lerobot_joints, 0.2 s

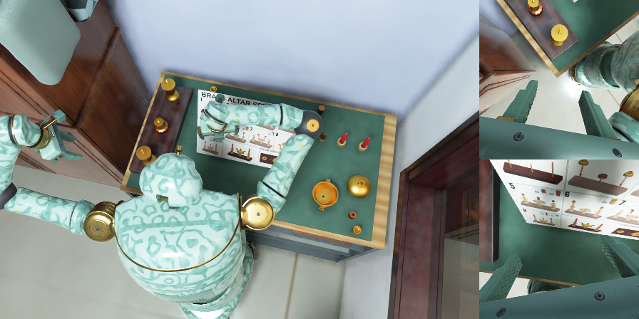R joints 128 39 -81 126 -113 119 43, 430 -130 253, 15 2 -99, 8 -100 -1, 110. L joints 145 73 -66 114 -112 158 -71, 342 312 410, 13 -29 -95, -92 -39 0, 58. Torso joints 164. Base. Camera -115 -197 1444, 35 0 -94, -6 -100 -2
{"right_j1.pos": 128.3, "right_j2.pos": 39.3, "right_j3.pos": -81.1, "right_j4.pos": 125.6, "right_j5.pos": -113.0, "right_j6.pos": 119.2, "right_j7.pos": 43.2, "right_grip.pos": 100, "left_j1.pos": 144.7, "left_j2.pos": 73.1, "left_j3.pos": -65.8, "left_j4.pos": 114.4, "left_j5.pos": -111.8, "left_j6.pos": 158.0, "left_j7.pos": -71.3, "left_grip.pos": 52, "t1.pos": 164.0, "forward.pos": 0.0, "left.pos": 0.0, "turn_left.pos": 0.0}

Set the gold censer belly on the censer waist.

{"right_j1.pos": 129.5, "right_j2.pos": 50.2, "right_j3.pos": -82.9, "right_j4.pos": 128.4, "right_j5.pos": -111.6, "right_j6.pos": 120.4, "right_j7.pos": 32.5, "right_grip.pos": 100, "left_j1.pos": 144.8, "left_j2.pos": 73.1, "left_j3.pos": -65.9, "left_j4.pos": 114.4, "left_j5.pos": -111.9, "left_j6.pos": 158.1, "left_j7.pos": -71.4, "left_grip.pos": 52, "t1.pos": 164.0, "forward.pos": 0.0, "left.pos": 0.1, "turn_left.pos": 0.0}
